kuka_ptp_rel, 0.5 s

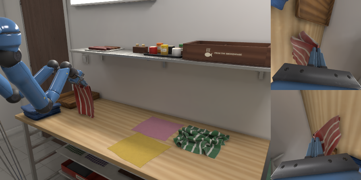R joints -18 25 104 -13 -85 -73, 673 -73 279, 70 0 -71, -71 5 -70, 3. L joints -19 25 102 -14 -85 -78, 678 67 277, 70 1 -71, 71 -5 70, 3. Torso joints 742. Base. Camera -441 -1237 724, 80 52 -30, 54 -84 -2

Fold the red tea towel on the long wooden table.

R: PTP_REL {A1 -2.25, A2 -9.70, A3 4.85, A4 -0.22, A5 -0.09, A6 2.85}
R: GRIP(2.2)
L: PTP_REL {A1 -1.49, A2 -9.90, A3 5.35, A4 0.52, A5 -0.25, A6 2.31}
L: GRIP(0.0)
